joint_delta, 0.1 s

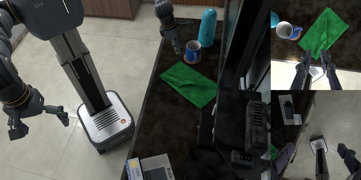R joints 108 -3 3 1 -107 24, 673 -182 474, 6 0 -100, -36 -93 -2, 106. L joints 4 66 116 55 -101 76, 446 434 230, 16 22 -96, 81 -59 0, 24. Torso joints 925. Camera 1074 -39 1029, -54 19 -82, 49 86 -13

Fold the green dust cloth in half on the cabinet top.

R499500502500499500500 L425535485537582558500
